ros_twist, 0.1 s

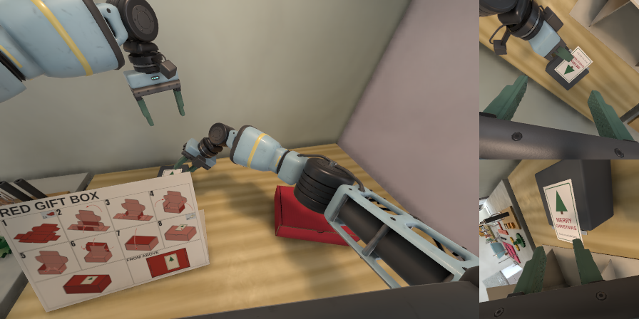R 592 159 150, -1 76 -65, -1 -65 -76, 36. L 610 159 353, 0 -1 -100, -53 85 -1, 80. Base. Camera 168 -8 574, 73 -7 -68, -10 -100 0

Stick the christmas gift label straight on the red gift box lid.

right_twist: {linear: {x: -0.005, y: 0.000, z: -0.010}, angular: {x: 0.04, y: 0.00, z: 0.00}}
right_gripper: {position: 0.036}
left_twist: {linear: {x: 0.000, y: 0.000, z: 0.000}, angular: {x: 0.00, y: 0.00, z: 0.00}}
left_gripper: {position: 0.080}
cmd_vel: {linear: {x: 0.000, y: 0.000}, angular: {z: 0.00}}
